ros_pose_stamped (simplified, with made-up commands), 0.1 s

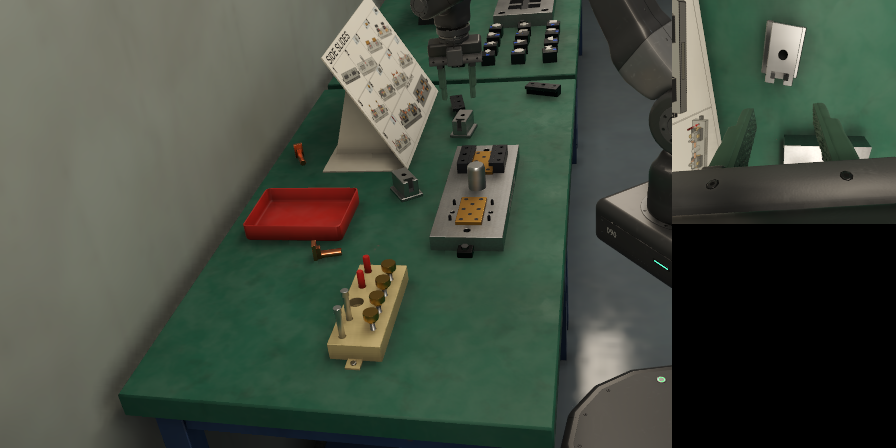R 209 -539 115, 0 1 -100, -86 52 0, 50. Base. Camera 1015 976 830, -26 -82 -51, -91 38 -15
pose: {position: {x: 0.2093, y: -0.5388, z: 0.1146}, orientation: {x: -0.491, y: 0.871, z: 0.003, w: 0.001}}
gripper: {position: 0.0497}
base: {forward: 0.0000, left: 0.0000, turn_left: 0.000}

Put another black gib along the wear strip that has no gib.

pose: {position: {x: 0.1829, y: -0.5920, z: 0.1084}, orientation: {x: -0.510, y: 0.860, z: -0.001, w: 0.001}}
